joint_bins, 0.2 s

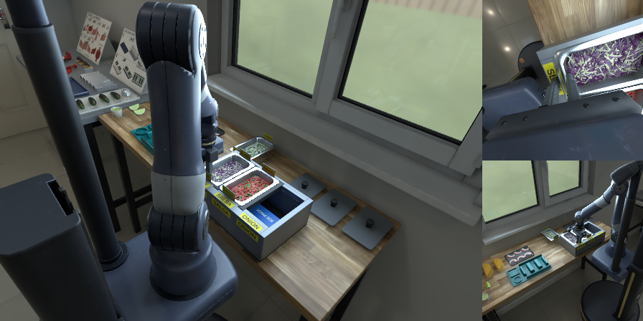R joints -42 14 117 -1 50 -48, 277 196 983, 0 -1 -100, 100 1 0, 16. Torso joints 531. Base. Camera -154 -382 1565, 58 57 -59, 73 -68 6

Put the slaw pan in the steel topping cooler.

128 120 122 128 142 128 38 128 128 128 128
